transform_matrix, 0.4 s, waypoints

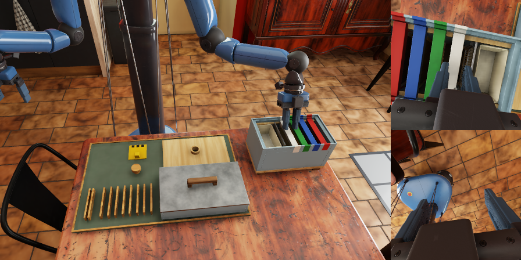R 364 -375 202, 0 0 -100, 0 -100 0, 94. L 379 654 174, 41 8 -91, 20 -98 0, 25. Base. Camera 1110 353 843, -71 -4 -70, -8 100 2
right matrix: 1.000 0.000 -0.001 0.364 0.000 -1.000 -0.001 -0.375 -0.001 0.001 -1.000 0.202; gripper: 0.094
left matrix: 0.889 0.197 0.414 0.379 0.180 -0.980 0.081 0.654 0.422 0.002 -0.907 0.174; gripper: 0.025
base: 0.000 0.000 0.000

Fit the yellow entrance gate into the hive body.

right matrix: 1.000 0.000 0.000 0.364 0.000 -1.000 0.000 -0.376 0.000 0.000 -1.000 0.202
left matrix: 0.931 0.199 0.307 0.389 0.188 -0.980 0.063 0.582 0.314 -0.001 -0.949 0.199; gripper: 0.036
